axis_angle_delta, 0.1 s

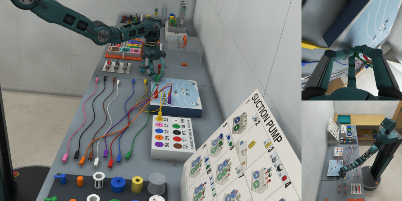R 630 68 66, 9 -65 -75, 7 -75 66, 7, tips 0 -3 147, 13 8 151, -15 9 151. Base. Camera 242 -1289 705, 23 85 -48, 97 -22 9

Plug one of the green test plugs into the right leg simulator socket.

position: 0.0 0.4 0.2; gripper: 2.1; thumb: 0.0 -1.2 0.4; index: 0.4 0.3 0.1; middle: -0.4 0.2 0.1
base: 0.0 0.0 0.0
